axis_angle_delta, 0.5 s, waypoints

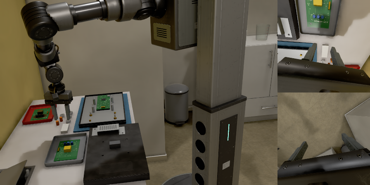R 424 -501 27, 0 0 -100, 74 68 0, 110. L 261 587 102, 1 0 -100, 57 82 0, 46. Base. Camera -885 844 645, 80 -46 -37, -52 -85 -6

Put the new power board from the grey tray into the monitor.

right position: 0.1 -0.1 -0.2; rotation: 0.69 0.69 0.22 0.1
left position: 0.1 -0.1 0.0; rotation: 0.73 0.68 -0.04 0.1
base: -3.7 -0.3 9.3
